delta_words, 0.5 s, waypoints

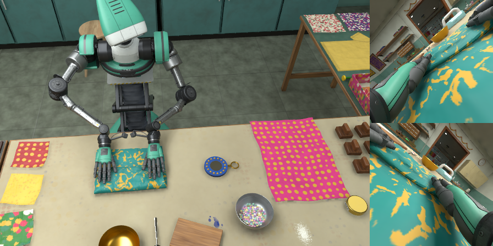R -354 1444 932, 5 88 -47, 9 -47 -88, 29, tips 56 104 73, 26 143 97, 5 154 101, -18 145 97, -40 122 85. L -141 1443 954, 5 88 -47, -8 48 88, 29, tips 55 -104 74, 27 -143 98, 5 -153 103, -17 -145 98, -40 -123 85. Base. Camera 2270, 1 75 66, 100 -1 0

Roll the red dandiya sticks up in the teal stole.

R right 2 near 17 tipaway 0 close 1t500499501i500501499m499499501r500500500l500500500 L right 1 down 2 near 17 tipaway 1 open 1t501501500i501498496m499500500r500500500l500500500 B500500500
